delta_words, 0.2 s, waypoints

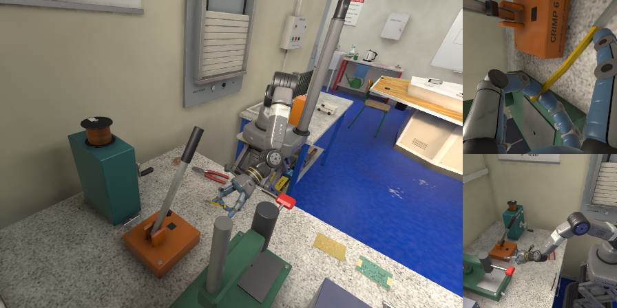R 40 533 523, -65 52 -56, 70 70 -15, 3, tips 0 -8 110, 76 0 122, 0 8 111, -75 0 122. Camera 642, 7 53 84, 99 -13 0

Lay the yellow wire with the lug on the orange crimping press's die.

R left 14 down 2 near 17 tipaway 5 ccw 10 tipleft 10 close 3t500505497i500500500m500492495r500500500
